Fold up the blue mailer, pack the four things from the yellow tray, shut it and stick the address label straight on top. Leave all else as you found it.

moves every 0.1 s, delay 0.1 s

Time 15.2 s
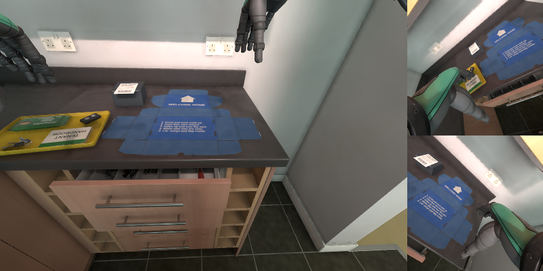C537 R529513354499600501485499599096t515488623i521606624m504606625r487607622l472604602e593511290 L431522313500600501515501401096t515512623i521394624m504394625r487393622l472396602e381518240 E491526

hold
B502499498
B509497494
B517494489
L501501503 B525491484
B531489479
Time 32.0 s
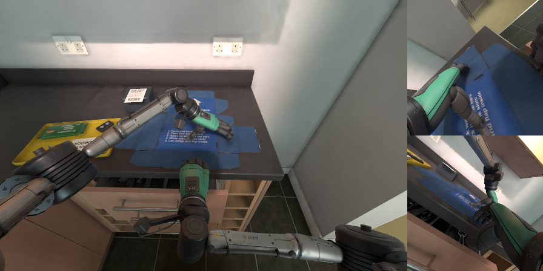C544 R492609321499583556497444583048t515515624i521578626m504578625r488579622l472581609e579591265 L506610360501600506400501500096t515537606i521370607m503368607r487369604l469375584e433565295 E502540

L500502489m502503502
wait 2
R500500500
Lm502503502
hold
Lm502504502
L499503499
R501500501 L499504499
hold
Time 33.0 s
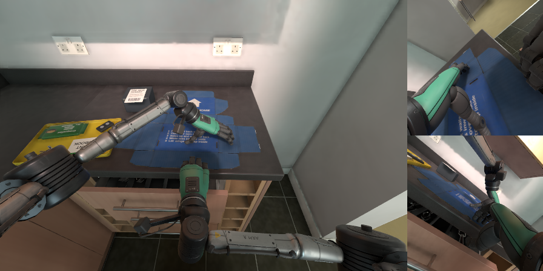C544 R492609321499583556497444583048t515515624i521578626m504578625r488579622l472581609e579591265 L506610357501600506400501500096t515537606i521370607m504369608r487369604l469375584e429566294 E502540

L500504498
L500504495t501500501
L499504491
L499504483m502504503
L499504476
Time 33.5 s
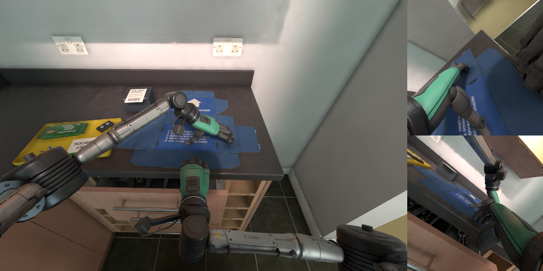C544 R492609321499583556497444583048t515515624i521578626m504578625r488579622l472581609e579590265 L506610356501600506400501500096t514537606i521370607m504369608r487369604l469375584e428566293 E502540

L499504476t501499500
L499504481t500499500m502505502
L499504488499501501500t501499500
hold
Lt502499501
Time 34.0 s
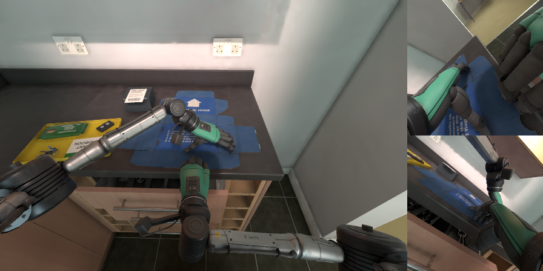C544 R492609321499583556497444583048t515515624i521578626m504578625r488579622l472581609e579590265 L506610347501600506400501500096t514536606i521370607m504370608r487369604l469375584e422568290 E502540

Lm503504503
hold
hold
Lt502500501m503504503
hold
R500500499
Lt502500500
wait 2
R500491500 L498498499m502503503
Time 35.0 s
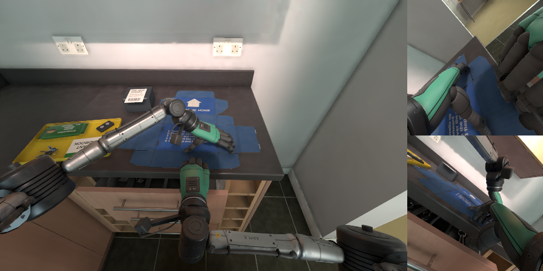C544 R492609321499583556497444583048t515515624i521578626m504578625r488579622l472581609e579591265 L506610347501600506400501501096t515536606i521370607m504370608r487369604l469375584e422568290 E502540

R500479499 L496490501m502503502
R500463499e495495510 L490482506501499500500
R501454501e495493514 L485476512503497498500t499500500m499499499
R509458513499499500500e503489514 L479478519504495497500m498497498
R519470528498499500500e514486511 L475482525505494496500
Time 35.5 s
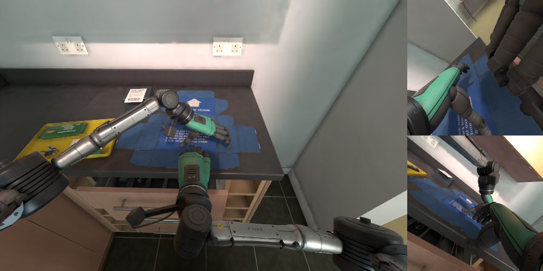C544 R493594321498583556497444583048t515515624i521578626m504578625r488579622l472581609e578589268 L502602350502600508400502498096t516536607i521370607m505372610r487369604l469375584e419566290 E502540

R527486540498499499500e524484507 L473488529507493495500
R530496545498498500500e528483503 L472492531508492494500
R531502547497498500500e528483501 L470494531508492494500
R531502547497498500500e525483501 L469494531508492494500
R531503547497498500500e521484501 L469494531508492494500
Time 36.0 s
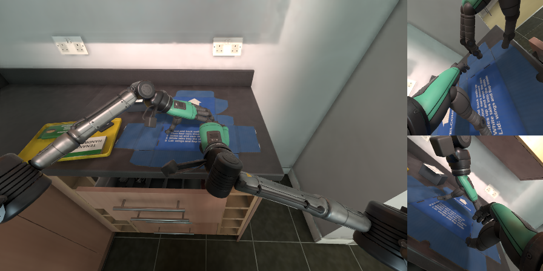C544 R506589341497586551495449586048t515515624i521578626m504578625r488579622l472581609e588581271 L488597365510597521402513486096t515536607i521370607m504370609r487369604l469375584e413565287 E502540

R531503547497498500500e518484502 L470495531508492494500
R532503547497499500500e514484503 L471494532508491494500
R532502547498499500500e511485505 L471494532508491494500
R531502547498498499500 L470494531508492494500
R531503546497498499500 L470496531508492494500
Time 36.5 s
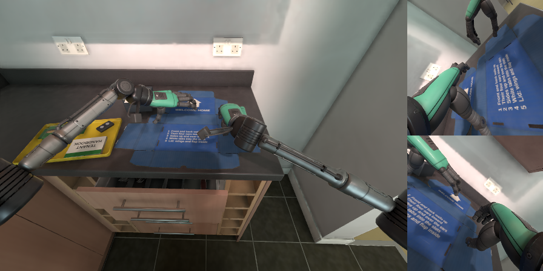C544 R523590365496588547492453588048t515515624i521578626m504578625r488579622l472581609e597573273 L473594382516592536407526475096t515536607i521370607m504370608r487369604l469375584e410565285 E502540

R531503547497498500500 L471495531509491494500
R531504547497498500500 L472496531509491495500
R531505547498498500500 L474499528508492495500
R529507544498499499500e492486515 L477503525506494495500
R520518530e492494510 L485514516504496497500
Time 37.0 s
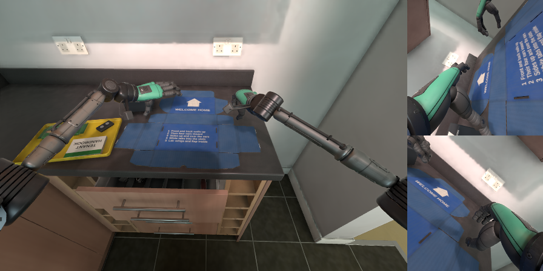C544 R539592388495591542489458590048t515515624i521578626m504578625r488579622l472581609e597566278 L458592398519584551414540467096t515536607i521370607m504370608r487369604l469375584e412566286 E502540

R509528514 L492521508
R501528502500499500500 L498522501501499500500
R500518500 L500514500
R500510499500500500500 L501510499
R500509499 L500507500
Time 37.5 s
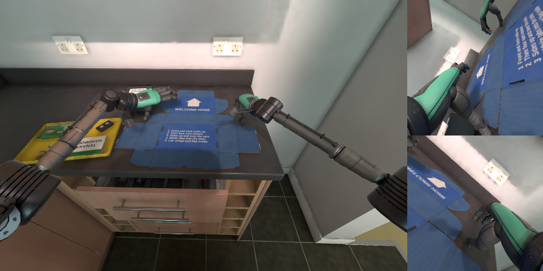C544 R543602394495591541488459590048t515515624i521578626m504578625r488579622l472581609e594566280 L456600401520582554416542466096t515536607i521370607m504370608r487369604l469375584e416568287 E502540

L499504500
hold
R499504501
Rt499498500 Lt501500499
hold
R500503498t500497500 L501501498
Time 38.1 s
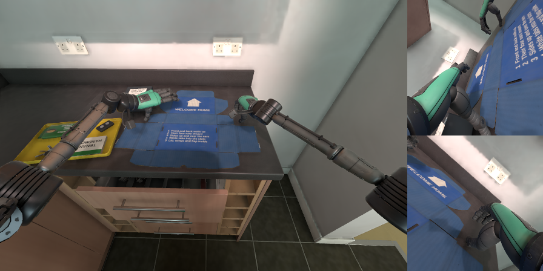C544 R542603394495591541488459590046t515517624i521578626m504578625r488579622l472581609e593567280 L455601401519582554416542466096t515536606i521370607m504370608r487369604l469375584e417569287 E502540

R500502493 L504500495
R504501487 L510500490t501501500e490503491
R512500483t500495501 L518499485t502501500
R521500481 L525499482
R527501481t499496501 L529499482
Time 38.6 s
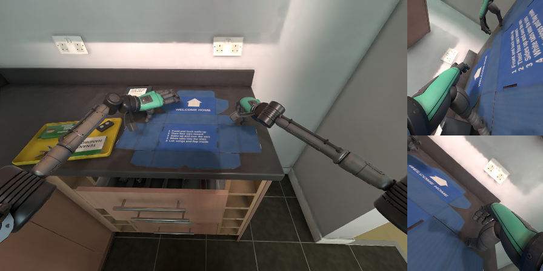C544 R544603390495591541488459590047t515516624i521578626m504578625r488579622l472581609e597567277 L459601397519582554416542465096t513537605i521370607m504370608r487369604l469375584e414570284 E502540

R530501483t499496500 L530500483t503500501
R531502484 L531500484
R527502485 L527500485
R521502488 L521500488t501499500
R513502492 L513500492
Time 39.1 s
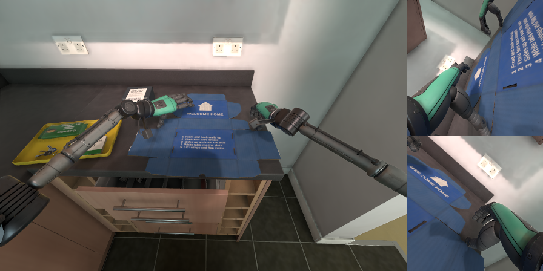C544 R558603382495591541488459590048t515515624i521578626m504578625r488579622l472581609e608565267 L474601389519582554416542466096t515537606i521370607m504370608r487369604l469375584e411573280 E502540

R507502496 L506500497
Lt502499501
hold
hold
R500493501 L500490501
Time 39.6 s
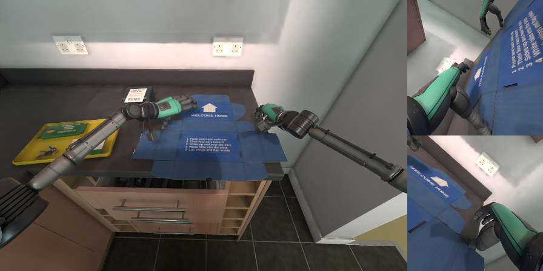C544 R562603379495591541488459590048t515515624i521578626m504578625r488579622l472581609e611564264 L477601387519582553416542465096t515536606i521370607m504370608r487369604l469375584e411573280 E502540

R499483499e504490503 L501481501500501500500t501500500
R492473491500501500500t499500500 L509479496496504503500
R483472480500503500500t500502500 L519487489492509506500t499500500
R473480468500504500500t500503500 L526495484489512509500
R468493461501505500500 L528501482488512510500
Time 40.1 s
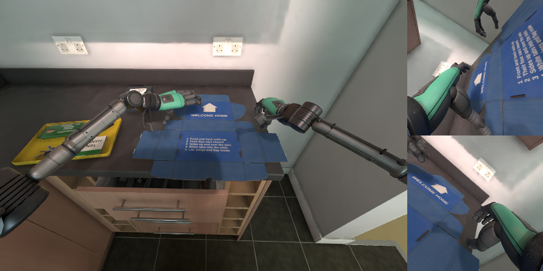C544 R557593374496591541490459591050t514514624i521578626m504578625r488579622l472581609e613561264 L482595384518587546411535470096t516536606i521370607m504370608r487369604l469375584e411570283 E502540

R466500457501505500500 L529504482487512510500
R465501456501506500500 L530505482487513509500
R464501456500506500500e491514500 L530505483487513509500
R464501456500506500500e488515503 L530505482487513510500
R464501457500505500500e484517504 L529505482487513510500
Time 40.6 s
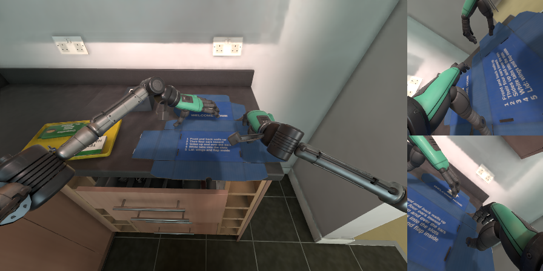C544 R540592353500590543500457590048t515515625i521578626m504578625r488579622l472581609e611567261 L496597374510597522402514485096t515536607i521370607m504370608r487369604l469375584e422564292 E502540

R464501457500505500500e479521505 L528507483488512509500
R464502456500505500500e474523507 L521516488491509507500
R465502456500506500500e471524507 L513527492495505504500
R465505457501506500500e468524506 L505526496498502502500
R467509460503505499500 L501517499
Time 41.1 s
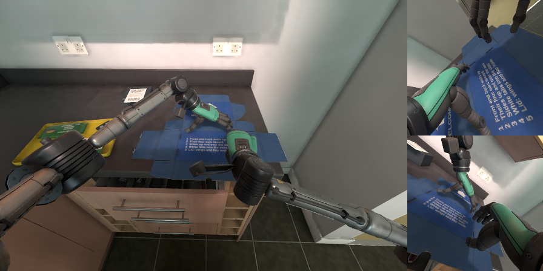C544 R522593331504590544509456590048t515515625i521578626m504578625r488579622l472581609e601578263 L507606367500600505400500500096t515536607i521370607m504370608r487369604l469375584e437560298 E502540

R477524469506503499500 L499511500
R488535479508502499500 L500508500
R496536488508501499500e500509488 L500506500
R498527493507500499500
R500515498
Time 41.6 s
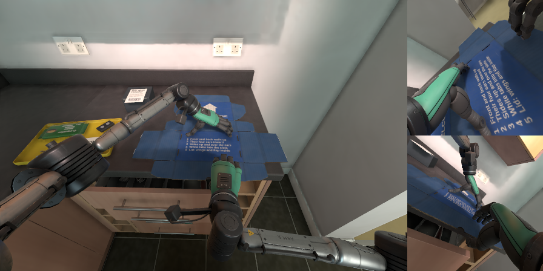C544 R514606320508584554512446583048t515515625i521578626m504578625r488579622l472581609e592587261 L507610368501600506400501500096t515536606i521370607m504369607r487369604l469375584e439562298 E502540

R500506500 L500504500
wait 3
Lm500501502
hold
R501500502 Lm500502502
hold
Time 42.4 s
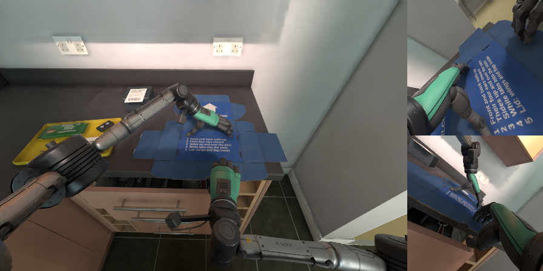C544 R514609319508583555511444582048t515515625i521578626m504578625r488579622l472581609e593587259 L507610367501600506400501500096t515537606i521370607m504368607r487369604l469375584e439562298 E502540

hold
Lm500503502
hold
Li501501499
R500499504t500505500i500494500m500495500r500495500l500495500
R500498510 Lm500503503
R500491513t500505500i500494500m500495500r500495500l500495500 Li500499501
R501481510t500504500i500496500m500495500r500495500l500495500 Li499499501m500504503
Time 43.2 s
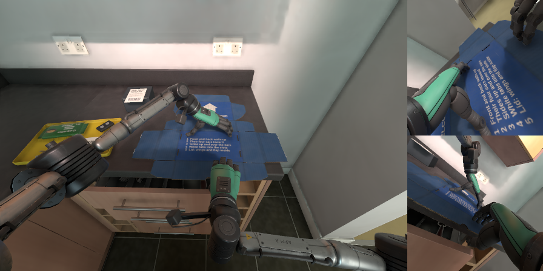C544 R514608321508583555511444582040t515519625i521573626m504575625r488575622l472577609e592587260 L507610367501600506400501500096t515537606i522371606m504369608r487369604l469375584e439562298 E502540

R500472510501499500500t500501500r500496500
R500469514501498500500t501509498i500496499m500499499r500494500l500495500e501490513 Lt499500500
R500471521501497500500t502522495i500491498m500497499l500496500
R501474527503496500500t503533491i500486496m500495498 Lt500499501
R501480532505496500500t503527491m500495498 L499509500m501504502
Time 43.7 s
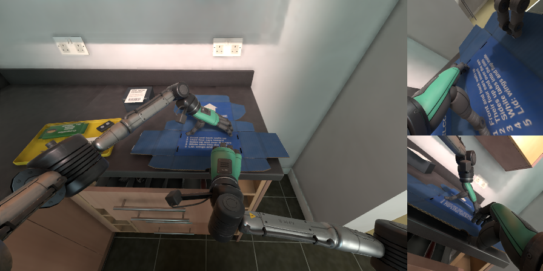C544 R514596328507582556509443582029t515524624i521566625m504570625r488568622l472570609e592584265 L507609368501600506400501500096t514537605i520369607m503369608r487369604l469375584e439562298 E502540

R501487537506496499500t500491503i500509502m500502501r500503500l500503500 Lt502499502i502502501
R502495539506497500500t499483504e503490509
R502504538506497500500t499484504e503492507 Lt505499502i504505503m502503501
R502511533505498500500 Lt505498502i505505504
R503515530504499500500t500506500 Lt507499502i505505504
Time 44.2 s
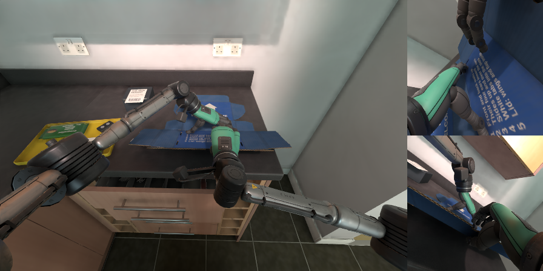C543 R514591343503577564503436577041t514513625i521569625m504569625r488570622l472572609e594579270 L507608369500600507400500499096t511537605i518368604m501370608r487369604l469375584e439561299 E502540

R502512522503499500500t501513499 L499512498t508498503i506506505m504503502
Rt501514499 Lt508498503m504502502
R502500505500501500500t501518499 Lt509498503i507507506
R501495498498502500500t501521499 Lt511498503
R502491489495501501500t501521498 Li508508506m505502501
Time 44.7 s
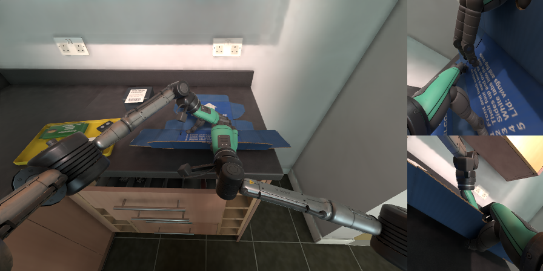C543 R514595349503575567502433575043t515512625i521570625m504569625r488570622l472572609e594579270 L507608369501600507400501499096t511537605i518368605m502370609r487369604l469375584e439561299 E502540

R504487478490500501500t501518498 Lt512498503
R508489473486500501500t500514497e510494499 Li507509507
R511494474483499501500 Lt510497503i506510507
R515501481484496503500 Li506510507m501501501
R518506487487493505500 Lt507497503m500500501
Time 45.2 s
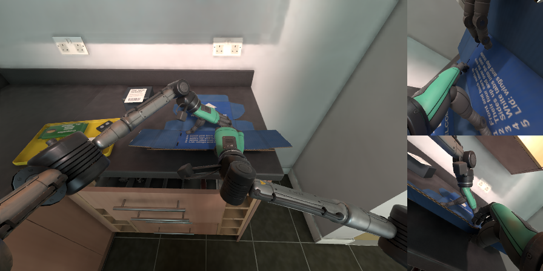C544 R517592338502585552503448585028t516527624i521570625m504569625r488570622l472572609e597578268 L507608369501600506400501499096t517537606i521368606m506371609r487369604l469375584e439561299 E502540

R518508492490492506500t499507498 Lt505496503i505510507
R515506494493493506500t499505499 Lt503496503
R510503496495496504500t499503499 Li503510506m499500500
Rt499501500 Lt501496503m499500500
Rt499499500 Lt501496503i502510506m498500500
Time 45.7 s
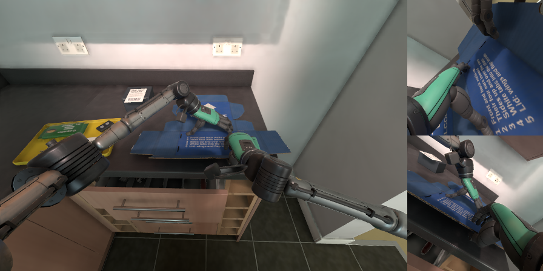C544 R523595332489592538497462592023t516531623i521570625m504569625r488570622l472572609e609572260 L507609368501600506400501499096t519537606i523370607m506370609r487369604l469375584e439562298 E502540

Rt499498500 Lt500496503
Rt499498500 Lt499496503m499500500
Rt499499500 Li502510506
R500500501t499499500 Lt499496503i502510506m500499500
R499503497502502499500 Lt498496503
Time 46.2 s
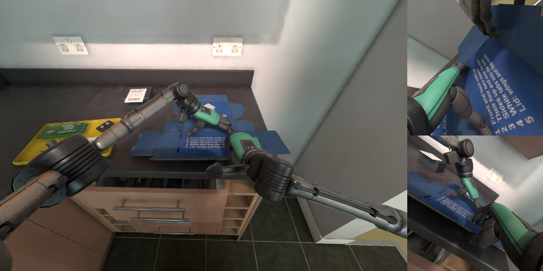C544 R524595332489592537497462592028t515526624i521570625m504569625r488570622l472572609e609572260 L507609368501600506400501499096t518537605i522370607m504370608r487369604l469375584e439562298 E502540

R497506493505505498500t499500501 Li501510505
R494509489507507497500 Lt498496503
R492511487507508496500 Lt498496503i501509505
R488512486508508496500t501502500 L498503500500499501500t498496503
R484513486508507496500 L498499499500498501500i500507505
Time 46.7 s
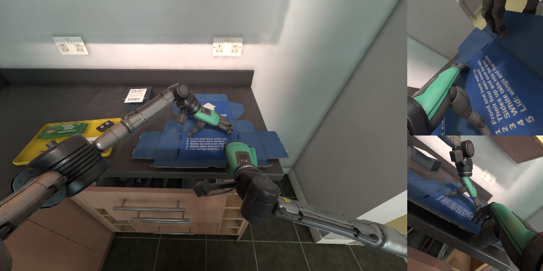C544 R522599328497588547504453588031t513524625i521570625m504569625r488570622l472572609e605577259 L507610368501600506400501499096t516536606i523373608m504369608r487369604l469375584e439562298 E502540

R483513487507506496500e476518502 L499498495500498501500t498497502i500505504m500501500
R486512489506505497500t502501499e480514503 L499501491t499499501i499503502
R492507493504503498500t501500499e488508501 L500506492t500502499i499500500
L500511496t501503498i499498499
R500500500t500499500 L500510499t501503498i501498499
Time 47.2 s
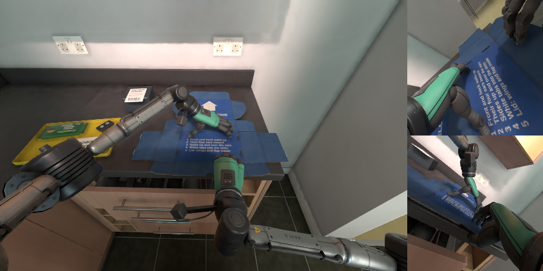C544 R516603322506582556508443582029t515525624i521570625m504569625r488570622l472572609e595586259 L507609365501600506400501497096t514534608i520375610m504370608r487369604l469375584e436564297 E502540

Lt502502499i501498500
Li502499499
Li502499500
Lt501500500i502499499
R499496502 L499508500
R498489504
